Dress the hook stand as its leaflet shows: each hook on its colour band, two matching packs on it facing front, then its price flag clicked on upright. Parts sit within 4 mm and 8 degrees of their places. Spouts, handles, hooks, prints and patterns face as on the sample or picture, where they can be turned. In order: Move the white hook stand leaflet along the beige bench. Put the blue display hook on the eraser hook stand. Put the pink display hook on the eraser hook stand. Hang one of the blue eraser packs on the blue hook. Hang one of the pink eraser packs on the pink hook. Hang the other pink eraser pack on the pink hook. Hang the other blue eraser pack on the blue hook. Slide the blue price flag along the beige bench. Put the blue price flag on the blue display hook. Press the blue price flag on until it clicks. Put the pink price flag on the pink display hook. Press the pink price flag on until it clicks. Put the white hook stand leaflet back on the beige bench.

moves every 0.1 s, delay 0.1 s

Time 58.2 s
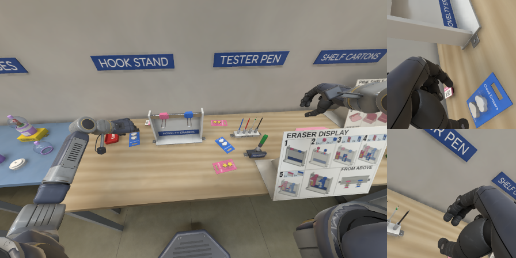C546 R604571341506594533517467593026t516526624i523567626m507567625r490540566l479539559e627567236 L415636374483582555405501470036t515489625i515418626m506457575r490460566l479461560e397610267

hold
L500499499501500500500
hold
hold
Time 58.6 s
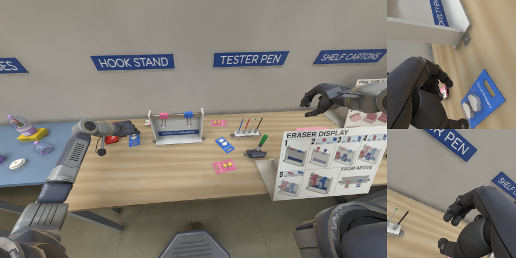C546 R604571341505594533517467593026t516526624i523567626m507567625r490540566l479539559e627567236 L415638374484582555404500472036t515489625i515418626m506457575r490460566l479461560e397611267

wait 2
R500499499 L500499499
L500498499
R500499499
L500499499
hold
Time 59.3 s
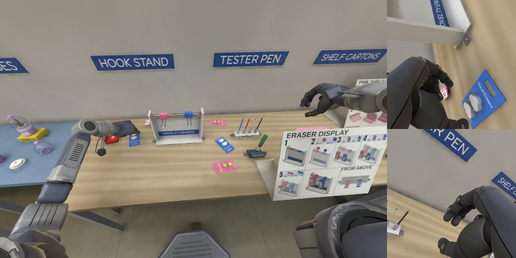C546 R604571341505594533517467593026t516526624i523567626m507567625r490540566l479539559e627567236 L415637374484582555404500472036t515489625i515418626m506457575r490460566l479461560e397610267

hold
L498508501
L497516504499499500500e501500503
L497517505
L498515504
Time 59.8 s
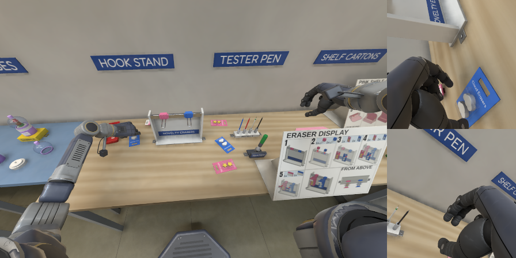C546 R604571341505594533517467593026t516526624i523567626m507567625r490540566l479539559e627567236 L414642376483582554404500471036t515489625i515418626m506457575r490460566l479461560e397610268

L499513502
L499510501t500496500i500504500
L499506501t500495500
L499503501i500505500
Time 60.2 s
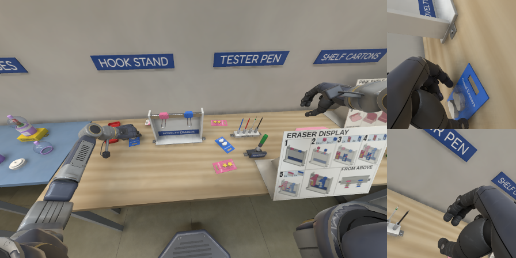C546 R604571341505594533517467593026t516526624i523567626m507567625r490540566l479539559e627567236 L414647377483582554404500471034t515487625i515420626m506457575r490460566l479461560e399611268

R500500499 Lt500496500i500505500
Lt500496500i500505500
Lt500496500i500505500
Lt500496500i500506500
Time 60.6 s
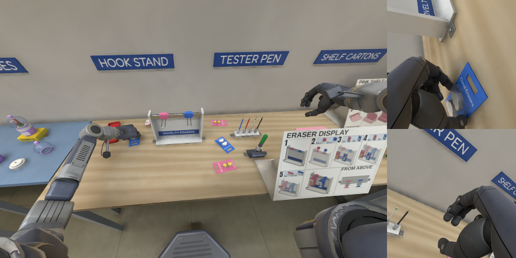C546 R604571341506594533517467593026t516526624i523567626m507567625r490540566l479539559e627567236 L414648377483582555404500471026t515482625i515425626m506457575r490460566l479461560e399611269

Lt500496500i500506500
Lt500498499i500503499
Lt500494499i500507498m500500498r500500498l500500499
Lt501489498i501511497m500500497r500500497l501500497
L500499499t501487498i502512498m500500497
L500494498500499499500i502512498m500500497r500500497
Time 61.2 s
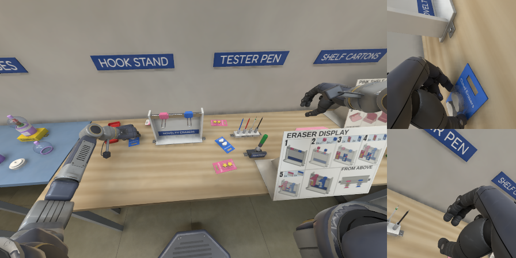C546 R604571341505594533517467593026t516526624i523567626m507567625r490540566l479539559e627567236 L414648377483582554404500471025t515482624i515427625m506456572r490460564l479461557e399611269

L498488496500497497500m500500497r500500497l501500497
L494482491500495495500m500500497
L491478486500494492500m500500497r500500497
L484473479500492489500m500500497r500500497l500500498
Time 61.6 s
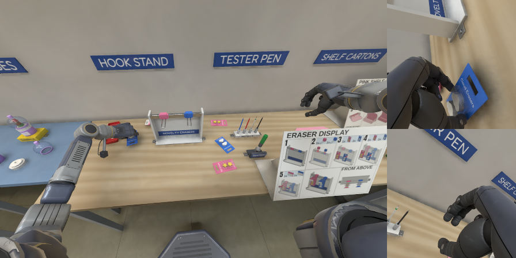C546 R604571341505594533517467593026t516526624i523567626m507567625r490540566l479539559e627567236 L412641374486584553407507465025t515481624i516427626m506456568r490460561l480461555e398612265

L477470473500490488500e492503476
L472470471500489487500m500500497r500499498l500499498e491502475
L469471473500489486500
L466472475500489486500
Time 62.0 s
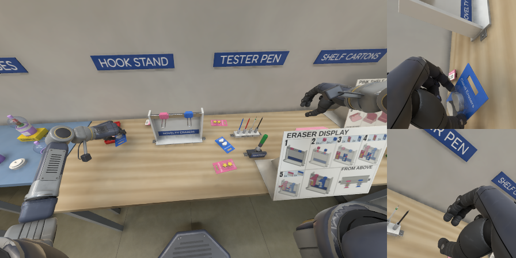C546 R604571341505594533517467593026t516526624i523567626m507567625r490540566l479539559e627567237 L402629364493585552415522452025t515481624i516427626m506456565r491460558l479460553e395613257

L465473476499489487500m500499498r499499499l500499499
L463474478499489487500
L462474479500489487500
L461475480500489487500r500499499l500499499e490490489
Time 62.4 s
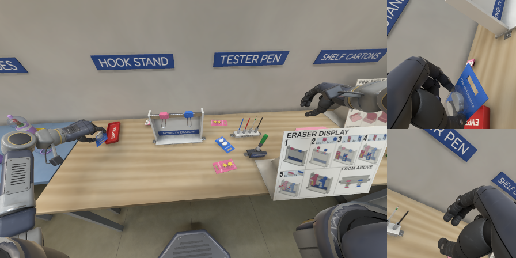C546 R604571341505594533517467593026t516526624i523567626m507567625r490540566l479539559e627567237 L384616353503586551433540437025t515481624i516427626m506455563r490459557l479459552e392612249

L460476481499488487500
L459477481499488487500
L460478481500489487500r500498499
L459479482500489487500
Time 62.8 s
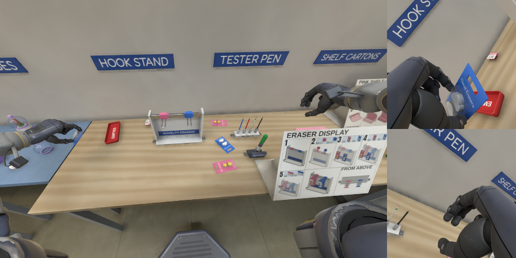C546 R604571341506594533517467593026t516526624i523567626m507567625r490540566l479539559e627567237 L367606345512585551454550427025t515481624i516427626m506455563r490458556l478458551e387607246

L458481481500488487500e489485494
L459482481500488487500e489484493
L459484480499488488500
L460486479499488488500
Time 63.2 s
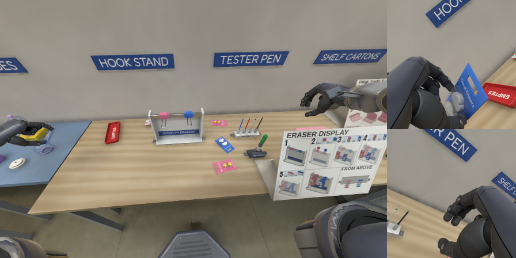C546 R604571341506594533517467593026t516526624i523567626m507567625r490540566l479539559e627567237 L348598337519583553479556420025t515481624i516427626m506455563r490457556l478458551e383600244

L461488477500488487500
L463490476500488487500
L465492476500488488500
L471495478500489489500
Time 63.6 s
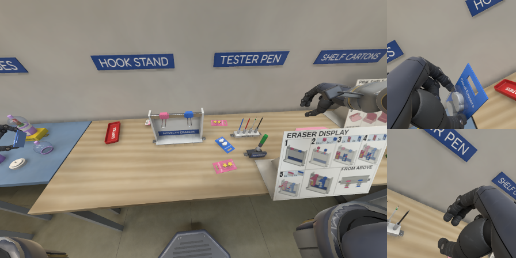C546 R604571342506594533517467593026t516526624i523567626m507567625r490540566l479539559e627567237 L332594328525578557505558418025t515481624i516427626m506455563r490457556l478458551e380594242

L477497480500490490500e496492491
L485498486500492492500
L493499492499494495500
L498500496499497497500
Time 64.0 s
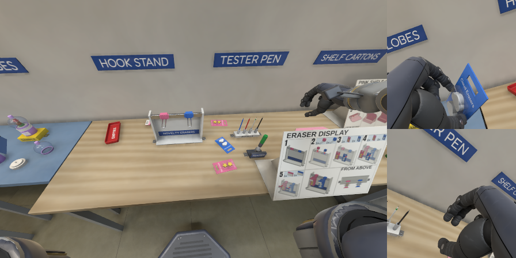C546 R604571342506594533517467593026t516526624i523567626m507567625r490540566l479539559e627568237 L324593322528575560523555420025t515481624i516427626m506455563r490457556l478458551e379593239

hold
hold
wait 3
L502500499
hold
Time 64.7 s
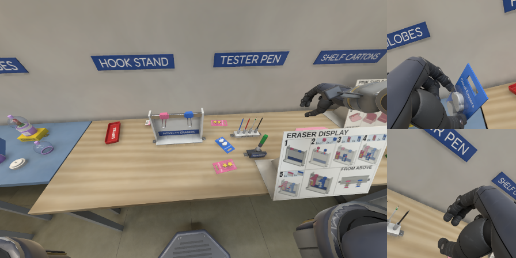C546 R604571342506594533517467593026t516526624i523567626m507567625r490540566l479539559e627568237 L324593322528575560524555420025t515481624i516427626m506455563r490457556l478458551e379593239

L501499499
hold
hold
B501499500
B501496502
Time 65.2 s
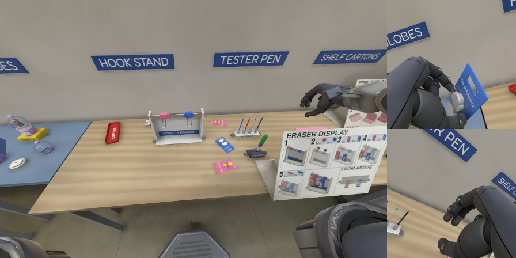C546 R604571342506594533517467593026t516526624i523567626m507567625r490540566l479539559e627568237 L324593322528575560524555420025t515481624i516427626m506455563r490457556l478458551e379593238

B501490504
B501482507
B501474510
B502467514
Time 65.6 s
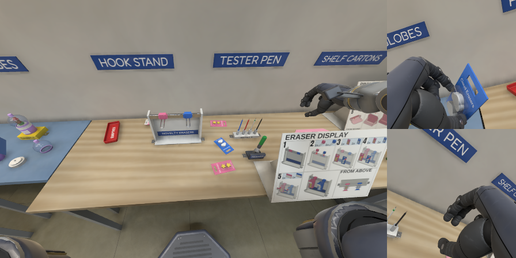C546 R605571342506594533517467593026t516526624i523567626m507567625r490540566l479539559e628568237 L325594322529575559524555420025t515481624i516427626m506455563r490457556l478458551e380593238

B503461516
B503455518
B503450521
B504445523
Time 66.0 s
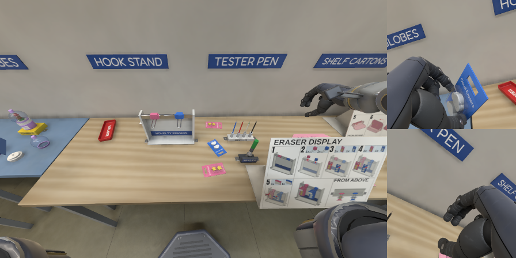C546 R604571342506594533517467593026t516526624i523567626m507567625r490540566l479539559e625568235 L325594322528575559524555420025t515481624i516427626m506455563r490457556l478458551e377593239

B505440524
B505436526
B505434528
B505432528
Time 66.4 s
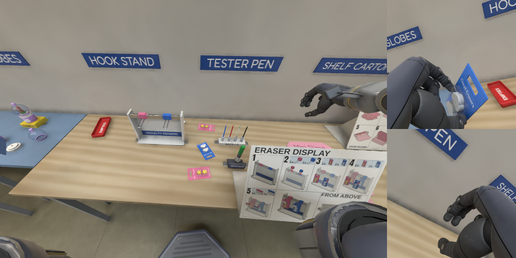C546 R604571342506594533517467593026t516526624i523567626m507567625r490540566l479539559e627568237 L324593322528575560524555420025t515481624i516427626m506455563r490457556l478458551e379593239

B505431528
B506430529
B506430529
B505431528
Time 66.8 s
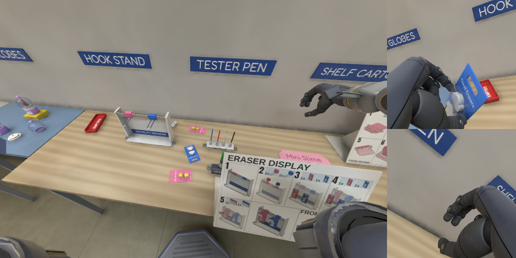C546 R604571342506594533517467593026t516526624i523567626m507567625r490540566l479539559e627568237 L324593322528575560524555420025t515481624i516427626m506455563r490457556l478458551e379593239

B505433527
B505435527
B505439526
B504443524
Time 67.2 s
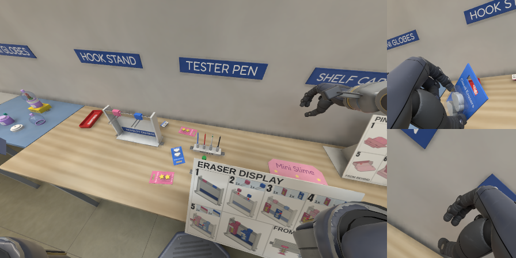C546 R604571342505594533517467593026t516526624i523567626m507567625r490540566l479539559e627568237 L324593322528575560524555420025t515481624i516427626m506455563r490457556l478458551e378593239

B504447521
B504453519
B503459517
B502465515
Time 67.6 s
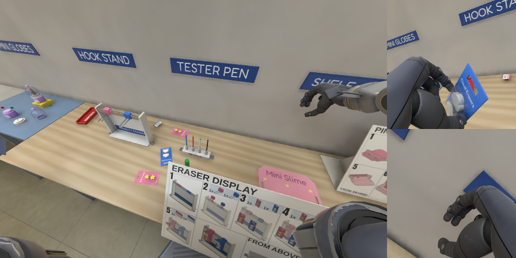C546 R604572342505594533517467593026t516526624i523567626m507567625r490540566l479539559e626568237 L324593322528575560524555420025t515481624i516427626m506455563r490457556l478458551e378593238

B501471512
B501479509
B501486505
B501493502
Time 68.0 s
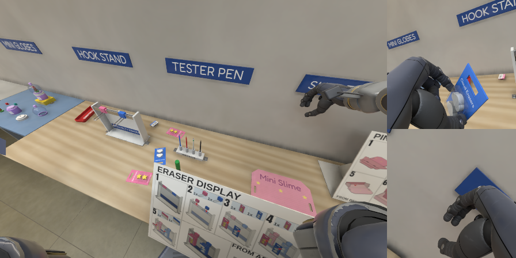C546 R604571342505594533517467593026t516526624i523567626m507567625r490540566l479539559e626568237 L324593322528575560524555420025t515481624i516427626m506455563r490457556l478458551e378593239

hold
hold
hold
hold
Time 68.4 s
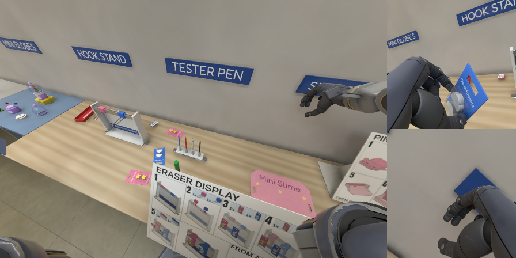C546 R604571342506594533517467593026t516526624i523567626m507567625r490540566l479539559e627568237 L324594322528575559524555420025t515481624i516427626m506455563r490457556l478458551e379593238

hold
hold
hold
hold
L507502501500498498500
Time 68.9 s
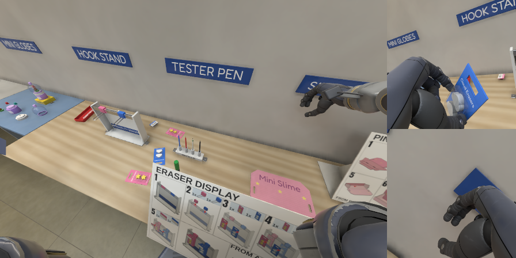C546 R604571342506594533517467593026t516526624i523567626m507567625r490540566l479539559e627568237 L324593322528575560524555420025t515481624i516427626m506455563r490457556l478458551e379593238

L515505504499496495500
L525508508498494491500
L533510511498491489500
L540512514498490487500
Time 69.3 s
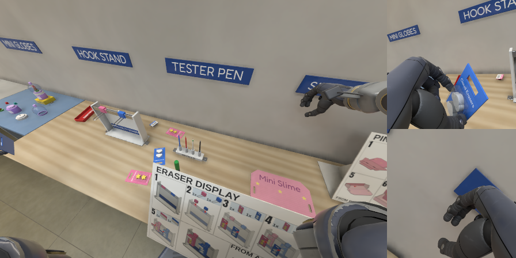C546 R604571342506594533517467593026t516526624i523567626m507567625r490540566l479539559e627568237 L332596325531574560535550421025t515481624i516427626m506455563r490457556l478458551e385604235

L544511514499490486500e524531488
L546511515499489487500
L547511514499489487500
L547510513499489487500
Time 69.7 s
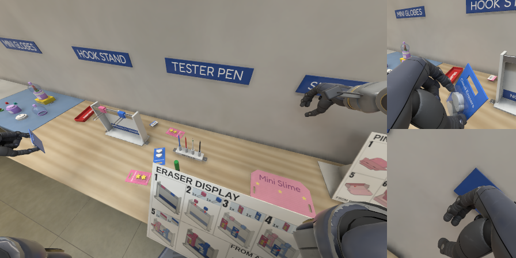C546 R604571342506594533517467593026t516526624i523567626m507567625r490540566l479539559e627567237 L352602331535569564556539427025t515481624i516427626m506455563r490457556l478458551e396617231

L547511513499489487500
L547512513499489487500e530522501
L547512512500488487500e533521503
L546513511501487487500e538522507
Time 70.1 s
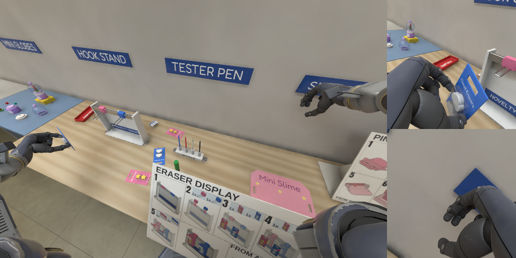C546 R604571342506594533517467593026t516526624i523567626m507567625r490540566l479539559e627567237 L370606337536564568572527436025t515481624i516427626m506455563r490457556l478458551e406625231

L546515512501488488500e542521509
L545516513501488488500e543518510
L543517514501488488500e542514509
L536516516501489490500e532509507
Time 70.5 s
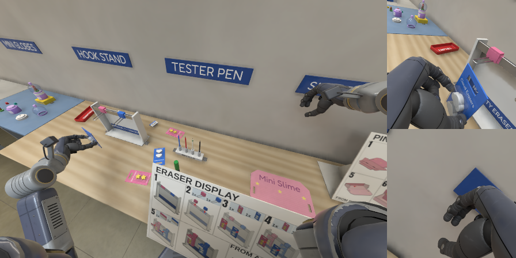C546 R604571342506594533517467593026t516526624i523567626m507567625r490540566l479539559e627568237 L393613343533555577588510454025t515481624i516427626m506455563r490457556l478458551e429636235

L529513517501491492500e518504505
L520509517501494494500e503501506
L512505516501497497500e493499507
L505502509500499499500
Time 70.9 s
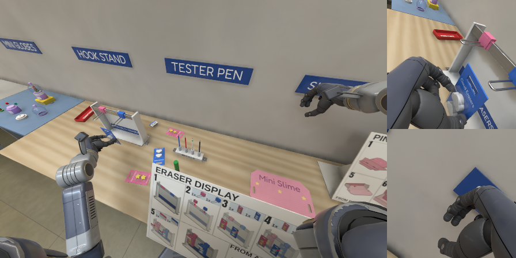C546 R604571342505594533517467593026t516526624i523567626m507567625r490540566l479539559e627568237 L404618351530550581594501465025t515481624i516427626m506455563r490457556l478458551e432637237

hold
L499499499
hold
L499500500500499500500
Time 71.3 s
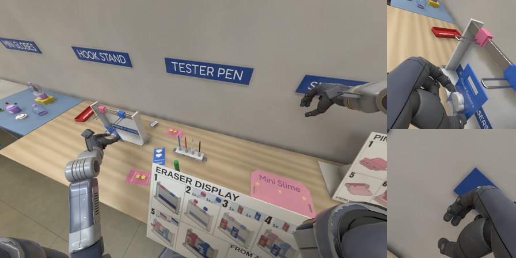C546 R604571342505594533517467593026t516526624i523567626m507567625r490540566l479539559e627567237 L406618353530550581594501465025t515481624i516427626m506455563r490457556l478458551e431637238

L500500504
L501500509500499499500
L503500512
L504499512
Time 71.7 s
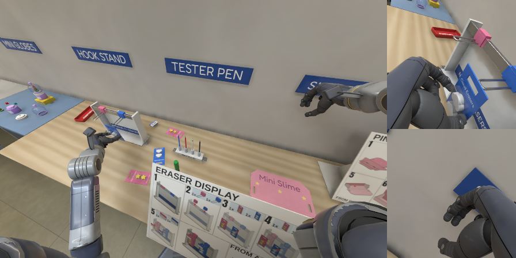C546 R604571342505594533517467593026t516526624i523567626m507567625r490540566l479539559e627567237 L406619356529550581594500467025t515481624i516427626m506455563r490457556l478458551e428636240

L505499513
L505498515
L505499515
L504499513
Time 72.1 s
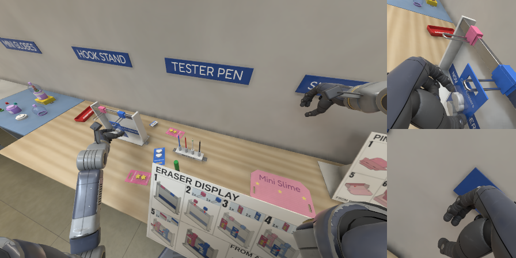C546 R604571342505594533517467593026t516526624i523567626m507567625r490540566l479539559e627567237 L409618362529550581594500467025t515481624i516427626m506455563r490457556l478458551e423634245

L503499509
L502499505
L501500502
hold
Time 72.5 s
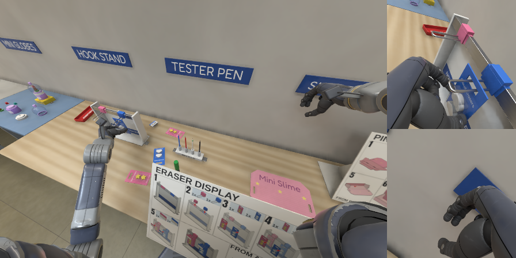C546 R604571341505594533517467593026t516526624i523567626m507567625r490540566l479539559e627568237 L410618366529550581594500467025t515481624i516427626m506455563r490457556l478458551e421633247

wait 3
L498499498
L498500498
hold
L499500499
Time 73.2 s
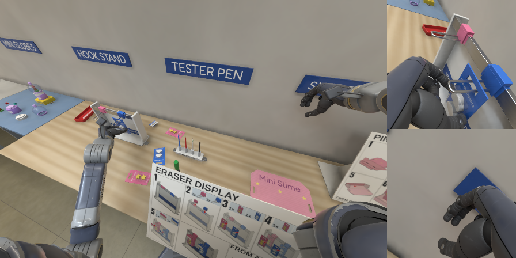C546 R604571341505594533517467593026t516526624i523567626m507567625r490540566l479539559e627568237 L410618366529550581594500467025t515481624i516427626m506455563r490457556l478458551e421633247

hold
hold
L501501499
L502503500500500501500t501488498
L502502500t500492499i500508499m500500502r500501502l500501501
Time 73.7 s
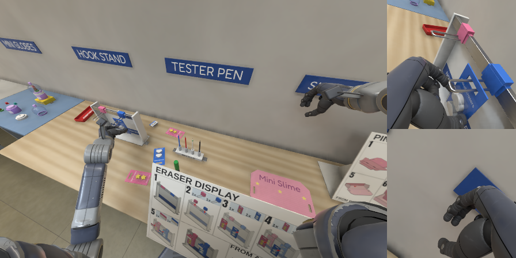C546 R604571341505594533517467593026t516526624i523567626m507567625r490540566l479539559e627567237 L410619366529550582594501467025t516481624i516427626m506455563r490457556l478458551e422633247

Lt500499500i500500499m500501507r500501503l501502505
Lt499504500i499494500m500500508r500503508l500501506
Lt499505500i500493500m500500506r500501505l501502507
Lt499506500i500494500m500500505
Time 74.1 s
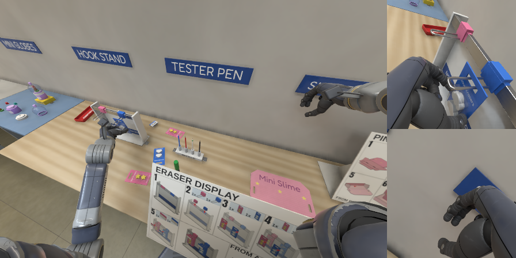C546 R604571341505594533517467593026t516526624i523567626m507567625r490540566l479539559e627568237 L410619367529551581594501467030t515484625i515422626m506456571r490459562l478460557e422633247

Lt500503500r500500502
Lt500501500l500500501
Lm500500501r500500502
L499499498i500501500r500500502
L499499497
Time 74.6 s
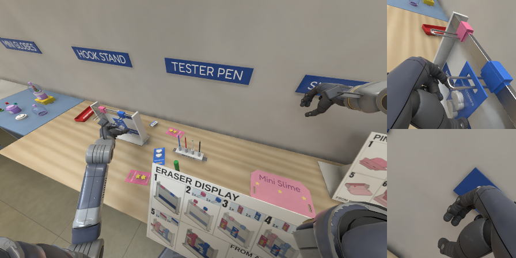C546 R604571341505594533517467593026t516526624i523567626m507567625r490540566l479539559e627567237 L410619367529551581594501467034t515487625i515420625m506456574r490459564l479461559e422633247

hold
L499499498
Le496498499
hold
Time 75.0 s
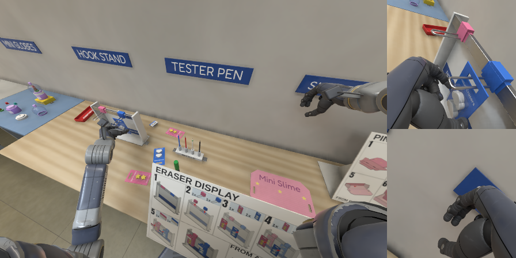C546 R604571341505594533517467593026t516526624i523567626m507567625r490540566l479539559e627567237 L410619366529551581594501467033t515487625i515420625m506456574r490459566l479461559e422633247

L499500499
L499500498
L498499495
L497497490
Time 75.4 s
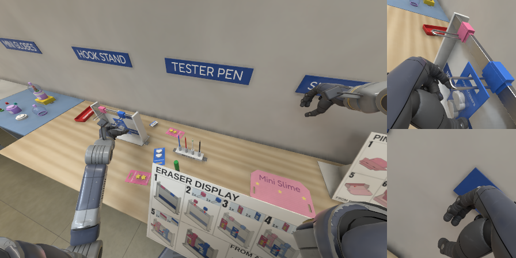C546 R604571341505594533517467593026t516526624i523567626m507567625r490540566l479539559e627568237 L410619366528551581594501467033t515487625i515420625m506456574r490459566l479461559e422633246

L494494482
L492493476
L490492472
L489490470t500502500i500497500
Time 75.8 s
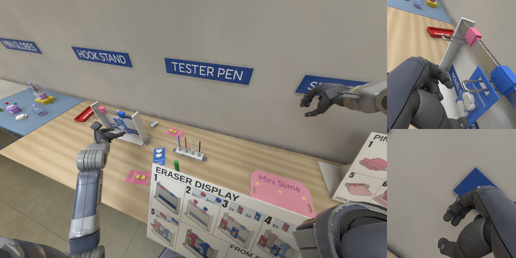C546 R604571341505594533517467593026t516526624i523567626m507567625r490540566l479539559e627568237 L407617357528551581594501467033t515487625i515420625m506456574r490459566l479461559e427636240

L492487476498503501500
L495482484497506502500
L498476485496510504500e470491501
L501471482494513505500
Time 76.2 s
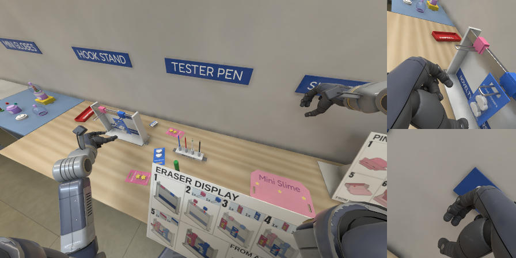C546 R604571342505594533517467593026t516526624i523567626m507567625r490540566l479539559e627568237 L404610348532554578592502461036t515488625i515418625m506456574r490459566l479461559e423634239

L506471481493514506500
L510473483493515506500
L515477487494516506500
L519482490494516507500
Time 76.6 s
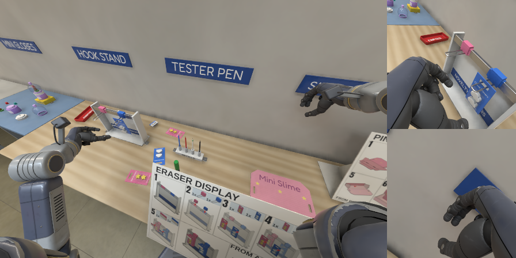C546 R604571342505594533517467593026t516526624i523567626m507567625r490540566l479539559e627567237 L408598340542564564581505442036t515488625i515418625m506456574r490459566l479461559e407626241

L522487494494516507500
L525491498494516507500e476480510
L527496502495515507500e480481512
L529500506495515507500
